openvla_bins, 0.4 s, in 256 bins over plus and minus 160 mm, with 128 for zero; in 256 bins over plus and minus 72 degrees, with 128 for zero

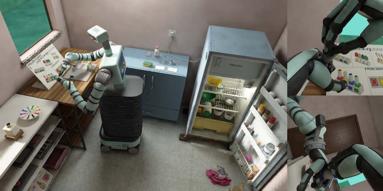R -742 -191 1880, -48 88 2, 20 14 -97, 0, tips 18 39 101, 19 46 105, 5 43 103. L -783 -170 1935, -35 -23 91, 85 33 41, 2, tips 13 -14 104, 19 -29 60, 4 -30 58. Base. Camera 2125, 3 -74 -67

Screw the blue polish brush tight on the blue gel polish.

128 128 128 128 128 128 103 126 103 133 130 145 131 128 144 131 128 128 128 128 128 128 12 128 128 128 128 128 128 128 128 128 128 128 128
